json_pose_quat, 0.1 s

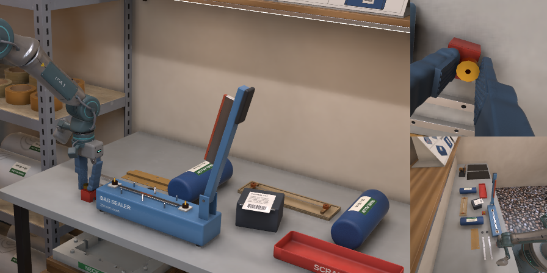R 467 -191 41, -1 0 -100, 26 97 0, 23. Base. Camera -1103 -1044 854, 90 27 -34, 31 -95 4
{"arm": {"position": [0.467, -0.191, 0.041], "rotation": [0.003, -0.129, -0.992, -0.001], "gripper": 0.023}, "base": [0.000, 0.000, 0.000]}

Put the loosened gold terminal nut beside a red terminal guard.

{"arm": {"gripper": 0.038}}
